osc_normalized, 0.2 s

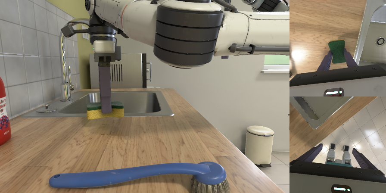R 366 68 1104, 0 0 -100, 0 -100 0, 128. L 489 462 967, 0 0 -100, 86 -50 0, 48. Camera 50 750 1085, 70 -70 -18, -71 -71 -1

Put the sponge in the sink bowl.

[0.000, 0.000, 0.000, 0.000, 0.000, 0.000, -1.00, 0.134, -0.206, 0.042, 0.000, 0.000, 0.000, 0.28]
